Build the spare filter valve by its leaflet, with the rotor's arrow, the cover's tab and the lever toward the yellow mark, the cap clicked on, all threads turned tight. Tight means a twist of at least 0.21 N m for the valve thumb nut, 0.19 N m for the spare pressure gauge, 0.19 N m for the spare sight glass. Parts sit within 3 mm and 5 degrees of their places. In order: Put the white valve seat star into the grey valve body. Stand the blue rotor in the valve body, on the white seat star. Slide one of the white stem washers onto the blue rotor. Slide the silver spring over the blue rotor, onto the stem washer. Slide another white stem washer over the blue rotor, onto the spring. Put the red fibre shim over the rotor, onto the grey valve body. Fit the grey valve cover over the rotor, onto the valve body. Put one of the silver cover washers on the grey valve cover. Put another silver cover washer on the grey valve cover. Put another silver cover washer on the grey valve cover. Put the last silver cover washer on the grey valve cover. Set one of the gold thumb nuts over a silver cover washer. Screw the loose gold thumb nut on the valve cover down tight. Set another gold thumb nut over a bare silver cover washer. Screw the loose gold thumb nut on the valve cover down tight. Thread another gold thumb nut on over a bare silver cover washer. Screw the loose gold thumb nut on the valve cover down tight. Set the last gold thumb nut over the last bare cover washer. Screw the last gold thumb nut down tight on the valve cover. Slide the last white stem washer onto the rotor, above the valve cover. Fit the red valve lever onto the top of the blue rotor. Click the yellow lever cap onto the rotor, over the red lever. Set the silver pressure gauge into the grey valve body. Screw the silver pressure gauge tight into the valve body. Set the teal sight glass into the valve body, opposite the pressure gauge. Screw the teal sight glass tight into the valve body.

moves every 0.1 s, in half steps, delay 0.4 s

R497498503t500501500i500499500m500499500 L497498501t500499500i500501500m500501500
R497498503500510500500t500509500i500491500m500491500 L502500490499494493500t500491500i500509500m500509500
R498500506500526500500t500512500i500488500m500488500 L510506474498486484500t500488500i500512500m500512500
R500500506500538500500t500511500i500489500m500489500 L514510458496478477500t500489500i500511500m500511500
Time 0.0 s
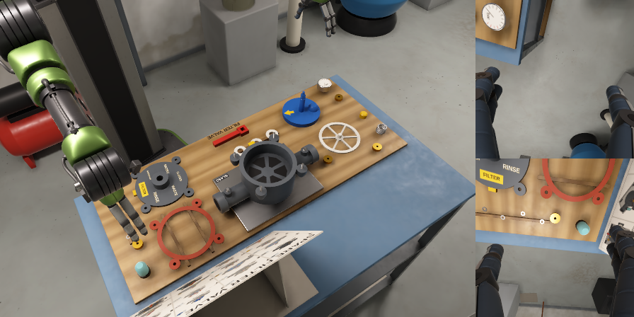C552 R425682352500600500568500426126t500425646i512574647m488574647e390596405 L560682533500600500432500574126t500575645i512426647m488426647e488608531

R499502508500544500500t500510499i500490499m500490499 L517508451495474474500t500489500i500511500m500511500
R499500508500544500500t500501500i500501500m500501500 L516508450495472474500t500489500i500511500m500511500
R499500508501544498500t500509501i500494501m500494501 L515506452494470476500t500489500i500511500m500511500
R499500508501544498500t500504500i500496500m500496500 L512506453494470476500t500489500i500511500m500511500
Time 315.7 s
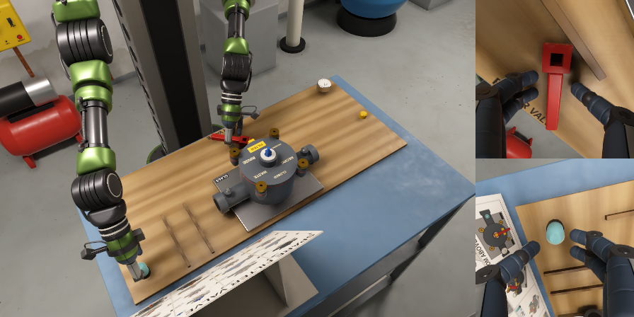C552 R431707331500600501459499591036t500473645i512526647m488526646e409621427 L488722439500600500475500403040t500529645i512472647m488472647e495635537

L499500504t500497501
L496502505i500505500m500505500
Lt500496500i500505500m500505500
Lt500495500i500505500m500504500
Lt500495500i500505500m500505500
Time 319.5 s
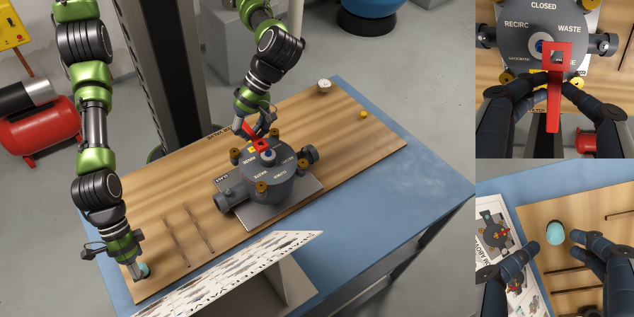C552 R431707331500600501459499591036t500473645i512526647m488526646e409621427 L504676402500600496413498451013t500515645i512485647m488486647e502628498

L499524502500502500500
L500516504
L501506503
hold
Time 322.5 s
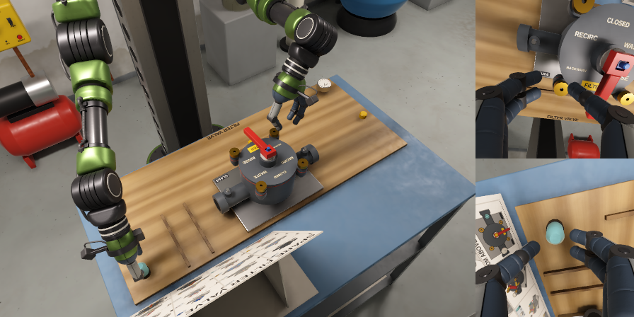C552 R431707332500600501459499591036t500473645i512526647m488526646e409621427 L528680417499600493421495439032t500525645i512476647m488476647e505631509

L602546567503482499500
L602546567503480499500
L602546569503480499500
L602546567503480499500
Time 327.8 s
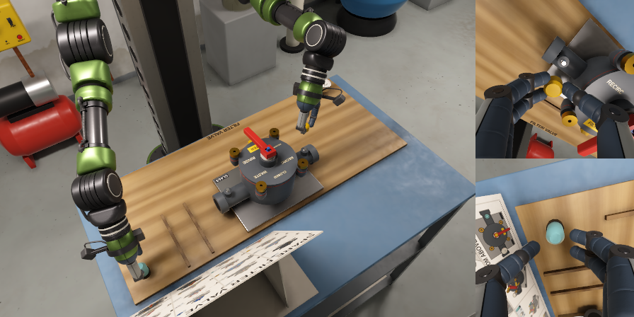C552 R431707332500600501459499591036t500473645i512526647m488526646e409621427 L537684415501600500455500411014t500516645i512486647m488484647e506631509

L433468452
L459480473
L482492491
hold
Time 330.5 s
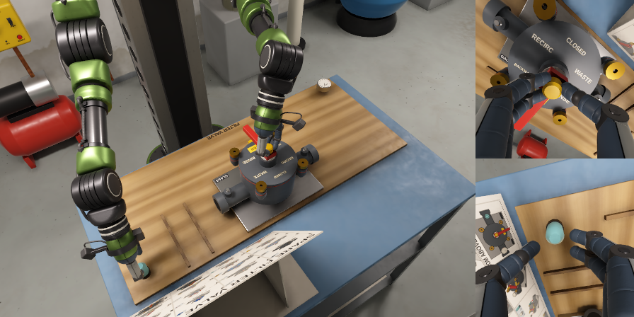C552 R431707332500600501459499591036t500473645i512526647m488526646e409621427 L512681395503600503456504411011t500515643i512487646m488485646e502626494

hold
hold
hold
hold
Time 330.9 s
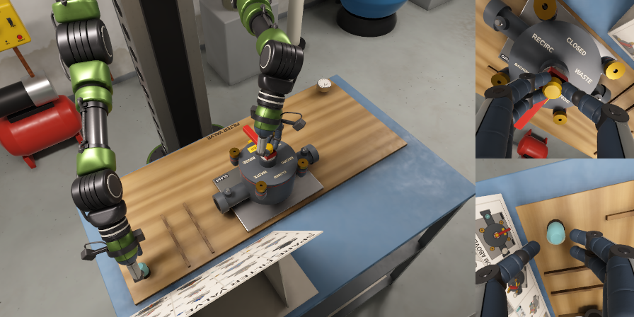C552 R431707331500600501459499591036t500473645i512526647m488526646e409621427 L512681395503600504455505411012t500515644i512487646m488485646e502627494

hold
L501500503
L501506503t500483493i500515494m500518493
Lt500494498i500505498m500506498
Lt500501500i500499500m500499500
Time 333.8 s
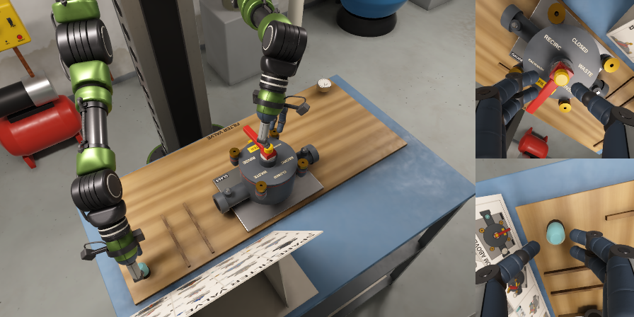C552 R431707331500600501459499591036t500473645i512526647m488526646e409621427 L515671399503600503456504410045t500532645i512470647m488470647e503628497

L560542608500494500500
L558544607500494500500
L558544607500494500500
L558544607500494500500
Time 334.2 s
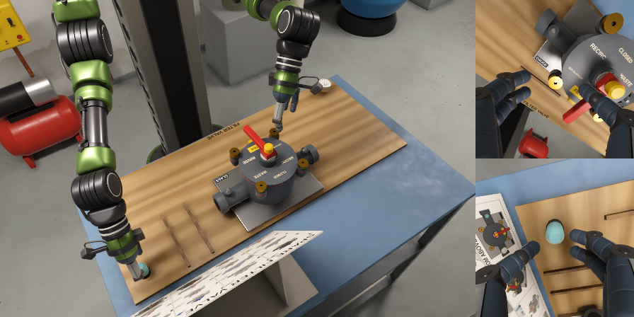C552 R431707332500600501459499591036t500473645i512526647m488526646e409621427 L525676418502600502460503408059t500539645i512463646m488463647e502633514

L558544607500494500500
L558544607500494500500
L558542607500494500500
L558542607500494500500
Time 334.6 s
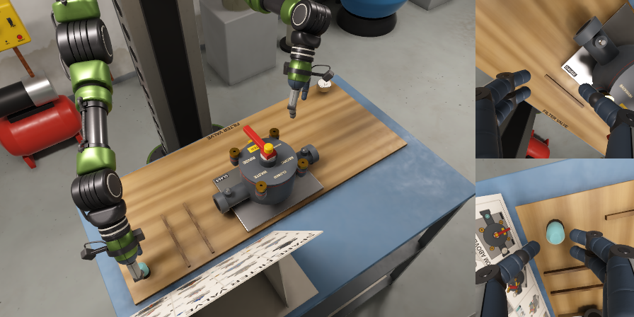C552 R431707331500600501459499591036t500473645i512526647m488526646e409621427 L536684437501600501464502407059t500539645i512463646m488462647e498635528

L558542607500494500500
L558544607500494500500
L559544605501494498500
L558546607501494498500
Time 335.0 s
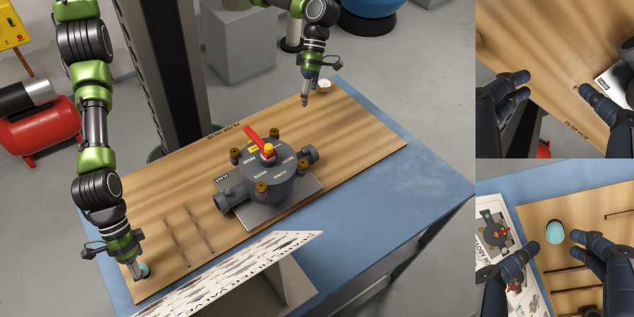C552 R431707332500600501459499591036t500473645i512526647m488526646e409621427 L547692457501600501467501406059t500539645i512463646m488462647e492635535

L557546605502494501500
L550544591502494501500
L541538575
L526524547
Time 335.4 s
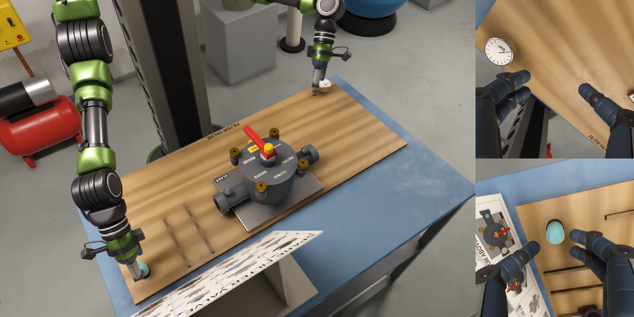C552 R431707332500600501459499591036t500473645i512526647m488526646e409621427 L558700476500600500471500404059t500539645i512463646m488462647e488635536

L511510522501498498500
L501502507
hold
hold
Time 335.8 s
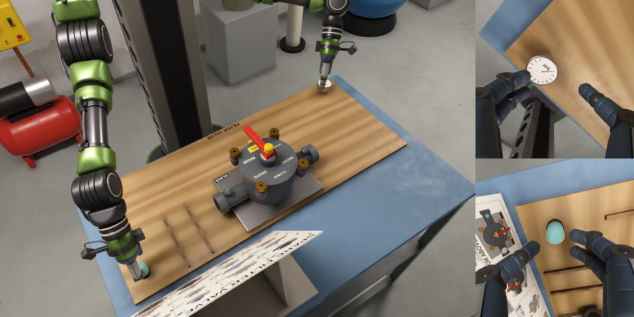C552 R431707332500600501459499591036t500473645i512526647m488526646e409621427 L567708493500600499474499403059t500539645i512463646m488462647e490635534

hold
hold
L500500500
hold
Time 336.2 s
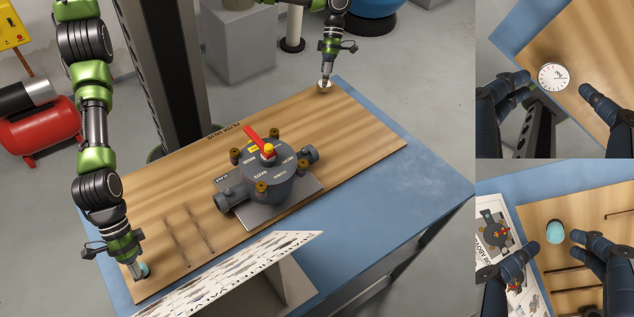C552 R431707332500600501459499591036t500473645i512526647m488526646e409621427 L568709495500600500475500403059t500539645i512463646m488462647e491635533

L498500499
hold
hold
hold
L500516504501500503500
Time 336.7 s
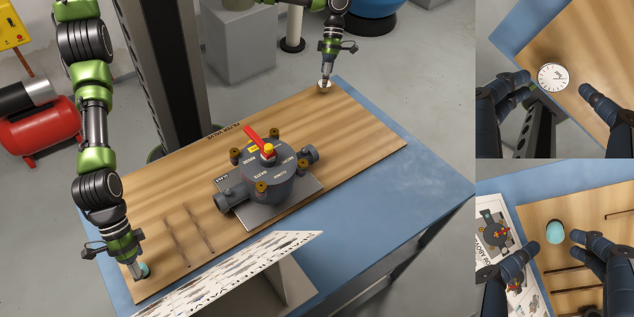C552 R431707332500600501459499591036t500473645i512526647m488526646e409621427 L568709495501600500475500403059t500539645i512463646m488462647e491635533

L501532507
L502540505
L501536503t500496500i500504500m500504500
L499524502t500495500i500505500m500505500
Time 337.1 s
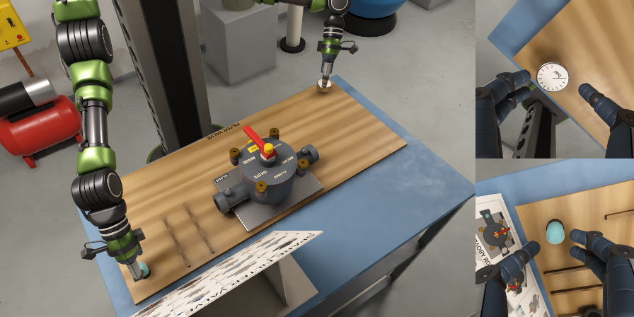C552 R431707332500600501459499591036t500473645i512526647m488526646e409621427 L568709495500600500475500403059t500539645i512463646m488462647e491635533

L499512502m500505500
Lt500495500i500505500m500505500
Lt500495500i500505500m500505500
Li500505500m500505500
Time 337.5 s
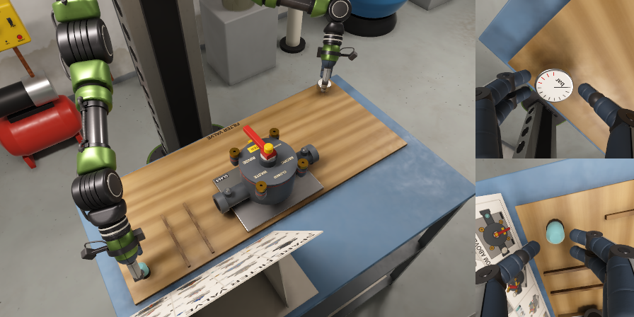C552 R431707332500600501459499591036t500473645i512526647m488526646e409621427 L568716495499600500475500403056t500537645i512464646m488464647e493635533

Lt500495500i500505500m500505500
Lt500500501i500501500m500501500
Lt500495499i500503499m500504499
Lt500490497i500507498m500508498
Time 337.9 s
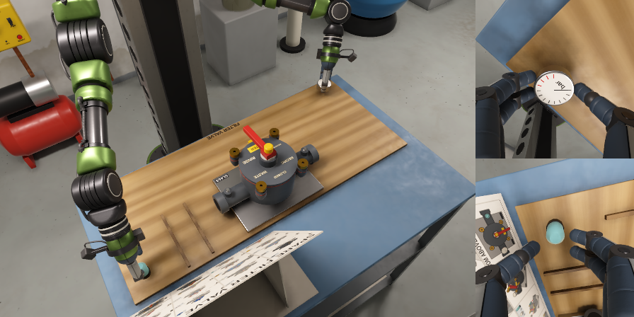C552 R431707332500600501459499591036t500473645i512526647m488526646e409621427 L569717495499600500475500403044t500531645i512470647m488470647e493635533

L496496499t500486496i500510498m500511497
L491480479500496500500
L483460457500492500500t500487497i500510498m500512497
L475452428500488500500
L466450407498486499500
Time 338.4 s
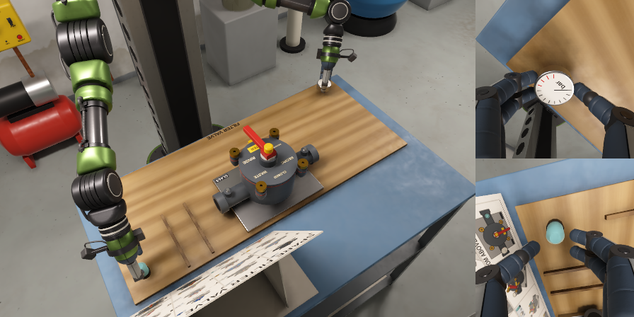C552 R431707332500600501459499591036t500473645i512526647m488526646e409621427 L568717495499600500475500403042t500530645i512471646m488471647e493635533

L461454392498486499500
L460454389498484499500
L460456389498484499500
L460456389497484501500
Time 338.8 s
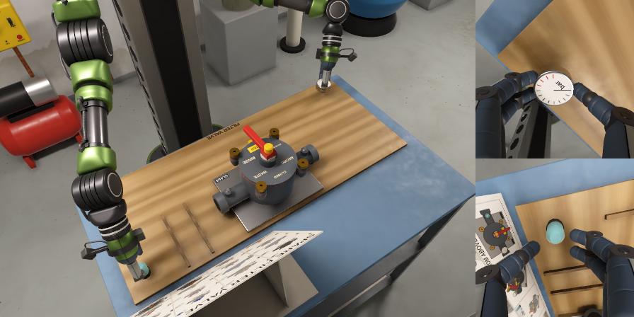C552 R431707332499600501459499591036t500473645i512526647m488526646e409621427 L566712488499600501479501402041t500529645i512472646m488471647e491635534

L460456389497484501500
L462454390497484501500
L462454390498484499500
L462454390498486499500
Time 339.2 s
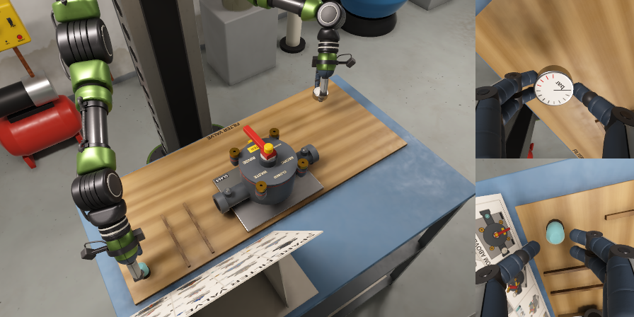C552 R431707332499600501459499591036t500473645i512526647m488526646e409621427 L559704468500600501489501401041t500529645i512472646m488471647e491635535

L460456389498486499500
L460456389497484501500
L460456389497484501500
L461458392499484502500
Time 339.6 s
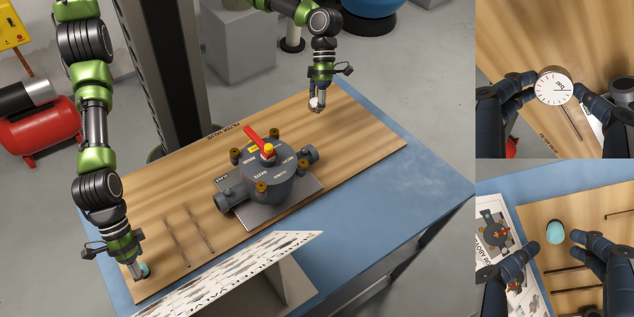C552 R431707332499600501459499591036t500473645i512526647m488526646e409621427 L552696448500600501499501400041t500529645i512472646m488471647e496635531

L465464404500486500500
L471474422498488499500
L483486452
hold
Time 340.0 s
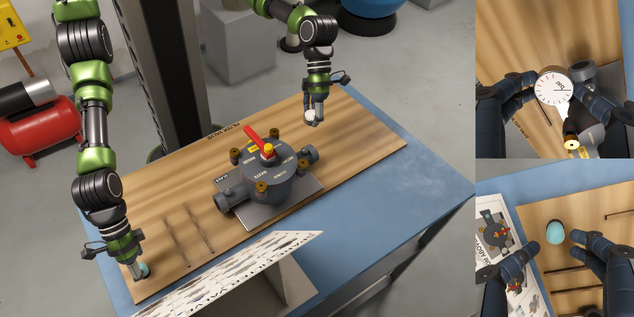C552 R431707331499600501459499591036t500473645i512526647m488526646e409621427 L545688427500600501508501400041t500529645i512472646m488471647e502634520

L498496499
hold
hold
hold
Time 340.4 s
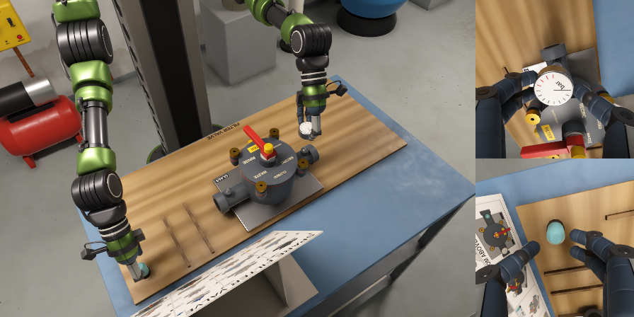C552 R431707331500600501459499591036t500473645i512526647m488526646e409621427 L540684413500600501516501401041t500529645i512472646m488471647e504632510

hold
L501528503
L501554503
L500562504
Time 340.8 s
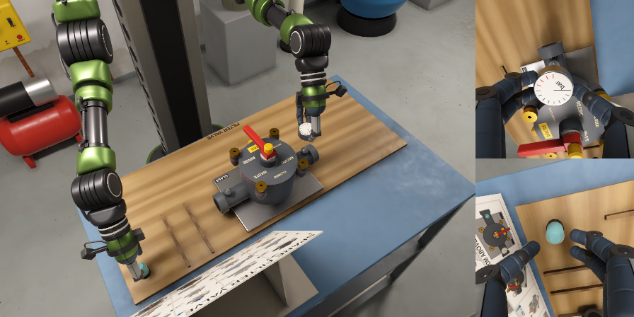C552 R431707332500600501459499591036t500473645i512526647m488526646e409621428 L540683411500600500516500401041t500529645i512472646m488471647e504632509

L500552504
L500538504
L500528504
L501516503
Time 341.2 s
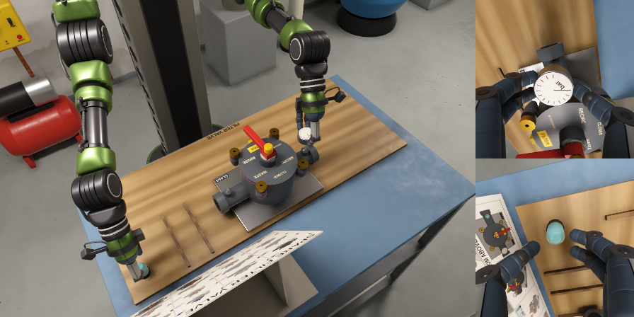C552 R431707331500600501459499591036t500473645i512526647m488526646e409621427 L540689411500600500516500401041t500529645i512472646m488471647e504632509

hold
hold
hold
hold
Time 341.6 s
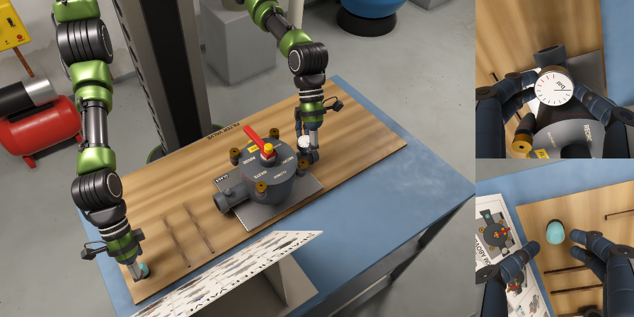C552 R431707331500600501459499591036t500473645i512526647m488526646e409621427 L540696412500600500516500401041t500530645i512472646m488471646e505632509

L499504504500520500500
L499504502500538500500
L499504502500536500500
Lt500490498i500507499m500508499
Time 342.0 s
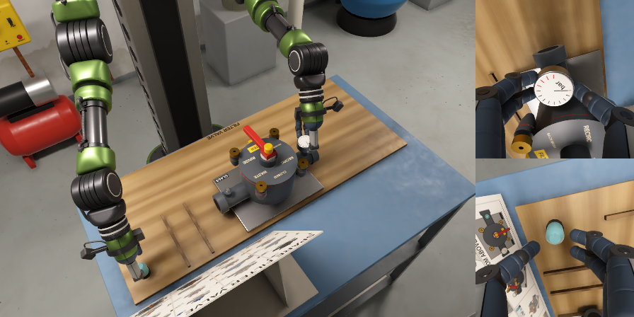C552 R431707332500600501459499591036t500473645i512526647m488526646e409621427 L540696412500600500516500401041t500530645i512472646m488471646e505632509

Lt500497500i500503500m500503500
L500502504t500501500i500499500m500499500
Lt500502500i500498500m500498500
Lt500503500i500497500m500497500
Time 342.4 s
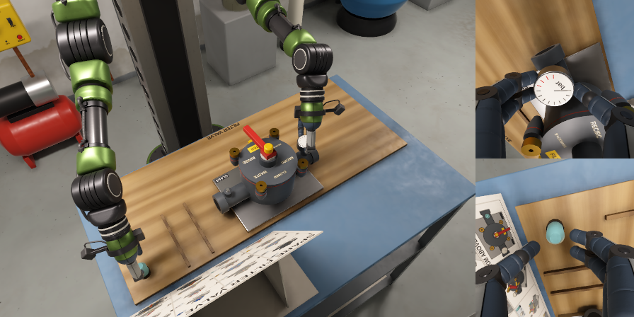C552 R431707332500600501459499591036t500473645i512526647m488526646e409621427 L540696411500600500499500400041t500529645i512472646m488471646e506631508

Lt500504500i500496500m500496500
Lt500506500i500495500m500495500
Lt500504500
L499498502i500497500
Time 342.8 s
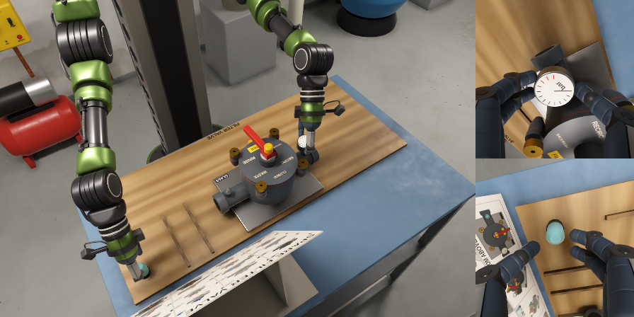C552 R431707331500600501459499591036t500473645i512526647m488526646e409621427 L540697412500600500497500400045t500532645i512470647m488469647e506631508

hold
L486500514493500501500
L460502536478500502500
L449502563471500501500
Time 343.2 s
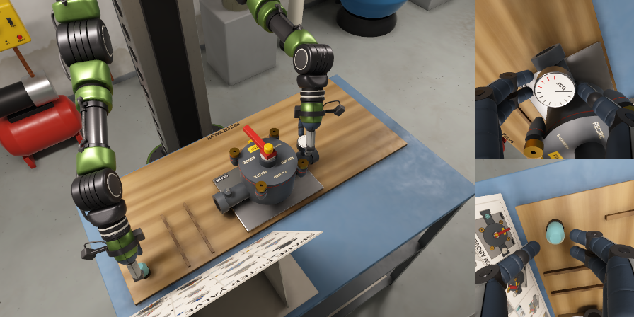C552 R431707331500600501459499591036t500473645i512526647m488526646e409621427 L540697412500600500497500400055t500537645i512466646m488465647e506631508

L462500584
L497500587t500497500
L542500573t500494500
L574500536
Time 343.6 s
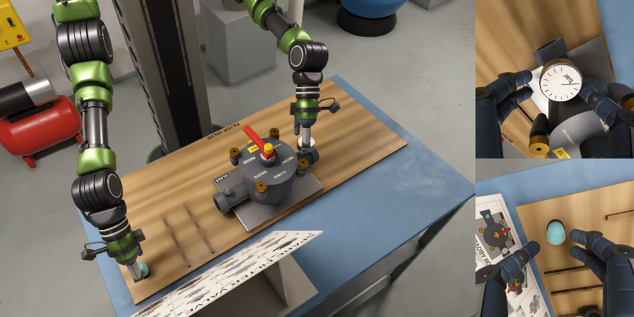C552 R431707331500600501459499591036t500473645i512526647m488526646e409621427 L536697415499600492497492400057t500538645i512465646m488464647e503633513

L587502494t500498500
L572502455
L544500427t500504500
L502498421t500507501
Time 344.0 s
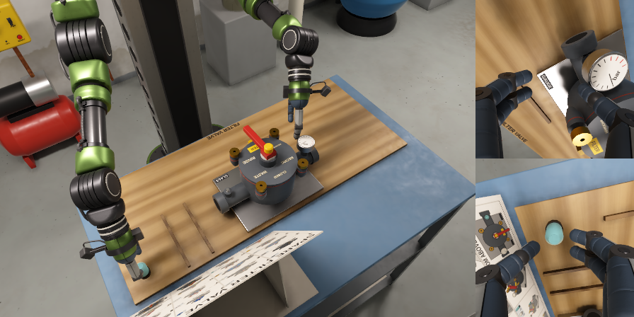C552 R430707332500600501459499591036t500473645i512526647m488526646e409621427 L536697428499599486497486401054t500536645i512465646m488464647e497635529

L456498433t500507501
L427498467t500506501
L416498510
L433498549
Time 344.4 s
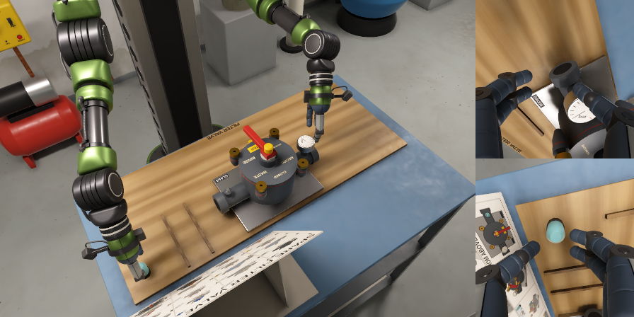C552 R431707331499600501459499591036t500473645i512526647m488526646e409621427 L548698420499599486498486401050t500532645i512465646m488464647e503634520

L461498577
L500500580t500498499
L543502569t500495499
L575500534t500495499
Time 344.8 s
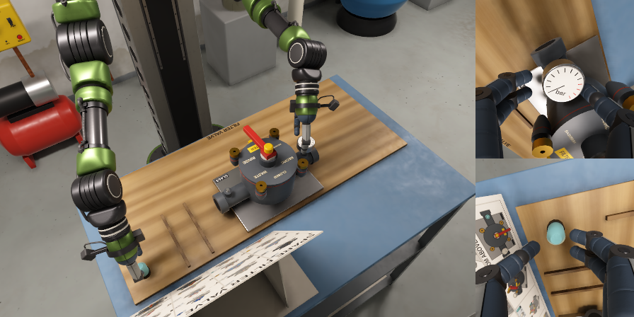C552 R431707331500600501459499591036t500473645i512526647m488526646e409621428 L536697415499599487497487401059t500540646i512465646m488464647e502634518

L588500494t500497500
L572500454
L546500424t500503501
L505500418t500507501
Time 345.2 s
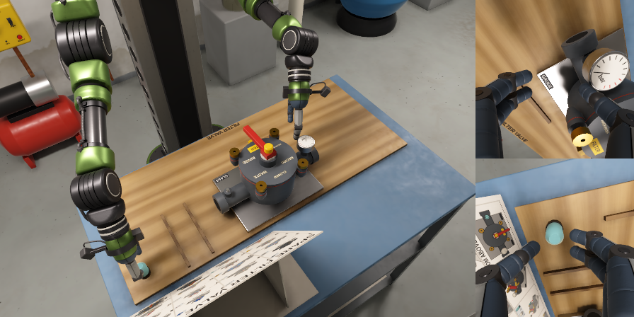C552 R430707332500600501459499591036t500473645i512526647m488526646e409621427 L534697427499599486497486401057t500539645i512465646m488464647e497635529

L457498431t500509501
L427496467t500507501
L417496508t500504500
L434498547t500501500
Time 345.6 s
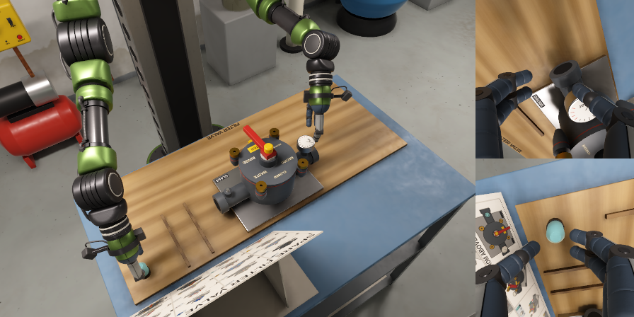C552 R431707332499600500459499591036t500473645i512526647m488526646e409621427 L548698420499599486498486401050t500531645i512465646m488464647e503634520

L461500575
L500500580t500498500
L543502569t500496500
L575500534t500495500
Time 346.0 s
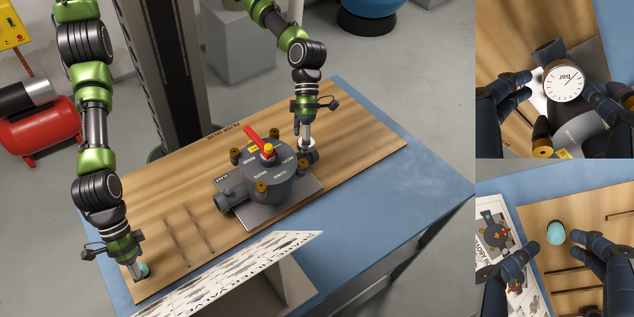C552 R431707331500600501459499591036t500473645i512526647m488526646e409621428 L536698415499599487497487401059t500541646i512465646m488464647e502634518

L589500493t500497500
L573500452
L548500424
L505500418t500507501
